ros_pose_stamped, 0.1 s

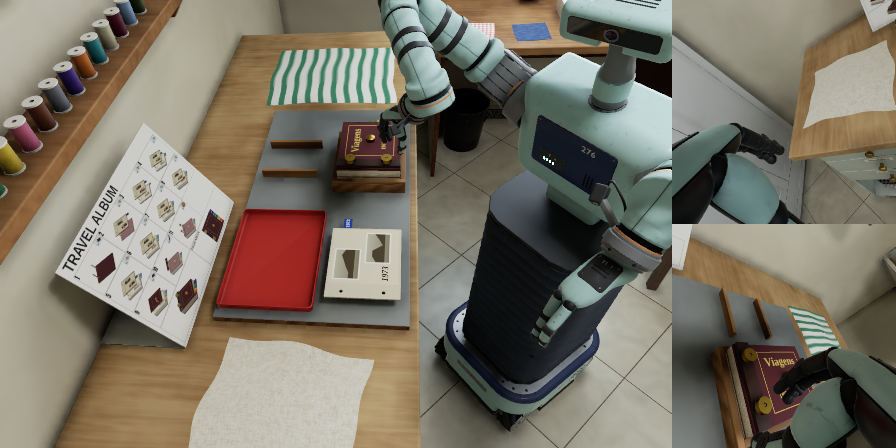R 379 -253 1116, 0 1 -100, -8 -100 -1, 38, tips 13 14 105, 20 64 105, 5 64 105. L 497 261 1205, 0 0 -100, -100 0 0, 81, tips 13 10 103, 18 -89 104, 3 -90 105. Base. Camera 903 391 1798, -32 -58 -75, -82 56 -8
right_pose: {position: {x: 0.3794, y: -0.2532, z: 1.1165}, orientation: {x: -0.999, y: 0.040, z: 0.000, w: 0.005}}
right_gripper: {position: 0.0379}
right_thumb: {thumb_x: 0.0129, thumb_y: 0.0138, thumb_z: 0.1046}
right_index: {index_x: 0.0197, index_y: 0.0644, index_z: 0.1054}
right_middle: {middle_x: 0.0053, middle_y: 0.0643, middle_z: 0.1053}
left_pose: {position: {x: 0.4973, y: 0.2607, z: 1.2050}, orientation: {x: 0.708, y: -0.707, z: 0.000, w: 0.002}}
left_gripper: {position: 0.0806}
left_thumb: {thumb_x: 0.0127, thumb_y: 0.0103, thumb_z: 0.1033}
left_index: {index_x: 0.0178, index_y: -0.0890, index_z: 0.1043}
left_middle: {middle_x: 0.0035, middle_y: -0.0895, middle_z: 0.1052}
base: {forward: 0.0000, left: 0.0000, turn_left: 0.000}

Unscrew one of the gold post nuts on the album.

right_pose: {position: {x: 0.3650, y: -0.2882, z: 1.0937}, orientation: {x: -0.965, y: 0.262, z: 0.001, w: 0.001}}
right_gripper: {position: 0.0359}
right_thumb: {thumb_x: 0.0128, thumb_y: 0.0142, thumb_z: 0.1046}
right_index: {index_x: 0.0197, index_y: 0.0637, index_z: 0.1054}
right_middle: {middle_x: 0.0053, middle_y: 0.0639, middle_z: 0.1051}
left_pose: {position: {x: 0.4971, y: 0.2604, z: 1.2050}, orientation: {x: 0.708, y: -0.707, z: 0.000, w: 0.001}}
